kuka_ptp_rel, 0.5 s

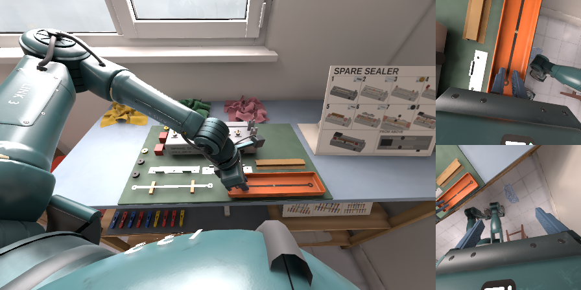R joints 143 70 -107 109 -61 115 -137, 337 -341 305, 0 1 -100, 0 -100 -1, 110. L joints 105 33 -119 126 -104 42 26, 364 27 32, 14 -41 -90, -94 -33 0, 16. Torso joints 246. Base. Head 18 45. Camera 107 25 437, 67 22 -71, 31 -95 0

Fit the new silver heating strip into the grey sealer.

R: PTP_REL {A1 -0.08, A2 0.01, A3 -0.06, A4 0.10, A5 -0.07, A6 -0.12, A7 0.03}
L: PTP_REL {A1 9.87, A2 5.18, A3 2.95, A4 3.67, A5 16.15, A6 8.36, A7 -8.50}
SET_torso({t1 0.9})
